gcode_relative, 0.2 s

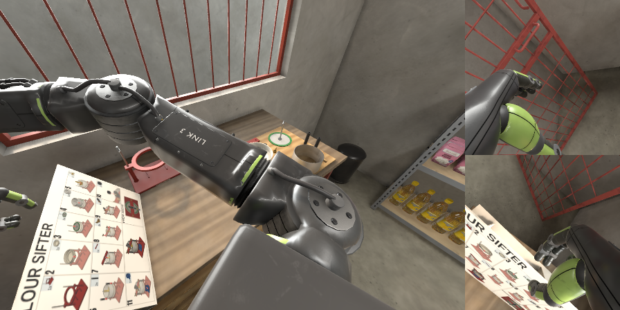R 545 12 312, -16 -44 -88, 29 83 -47, 28, tips 15 25 124, 23 68 126, 6 69 125, -10 40 66, -22 39 59. L 375 345 415, 1 0 -100, -98 -17 -1, 96, tips 15 12 123, 21 -106 124, 4 -106 125, -13 -107 122, -28 -104 102. Base. Head -58 42. Camera 68 -68 643, 39 -63 -67, -85 -53 0

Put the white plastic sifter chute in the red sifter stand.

T1 G91 G1 X-0.2 Y-4.8 Z0.5 A0.6 B-0.5 C-1.5 S28.3
